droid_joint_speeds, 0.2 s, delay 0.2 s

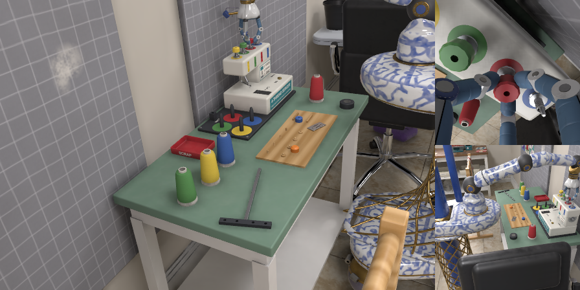R joints 9 64 24 39 -21 80 85, 701 -15 995, 1 0 -100, 19 -98 0, 20, tips 0 -18 145, 15 8 146, -16 10 146. Torso joints 587. Base. Camera -97 1457 1470, 49 -71 -50, -85 -52 -10

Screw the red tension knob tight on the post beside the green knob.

[0.01, 0.02, 0.04, -0.03, -0.03, 0.04, -0.28, 0.84, 0.000, -0.025, 0.010, 0.047, 0.017, 0.018, -0.043, 0.026, 0.019, 0.000, 0.000, 0.000, 0.00]
